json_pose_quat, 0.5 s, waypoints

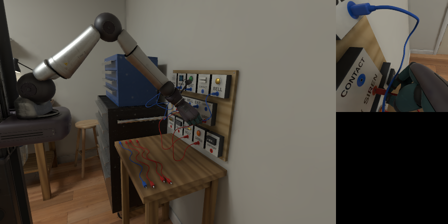R 729 -136 221, 69 17 -71, -1 -97 -24, 0, tips 15 38 124, 17 55 126, 7 44 67, -10 41 61, -22 41 55. Base. Camera 201 -785 456, 46 86 -23, 89 -46 4
{"arm": {"position": [0.729, -0.136, 0.221], "rotation": [0.112, -0.922, 0.048, -0.367], "gripper": 0.000, "thumb": [0.015, 0.038, 0.124], "index": [0.017, 0.055, 0.126], "middle": [0.007, 0.044, 0.067], "ring": [-0.010, 0.041, 0.061], "little": [-0.022, 0.041, 0.055]}, "base": [0.000, 0.000, 0.000]}

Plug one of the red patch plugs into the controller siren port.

{"arm": {"position": [0.747, -0.128, 0.225], "rotation": [0.116, -0.920, 0.044, -0.372], "thumb": [0.017, 0.058, 0.116], "index": [0.020, 0.031, 0.116], "middle": [0.007, 0.044, 0.065], "ring": [-0.010, 0.042, 0.059], "little": [-0.022, 0.041, 0.053]}}
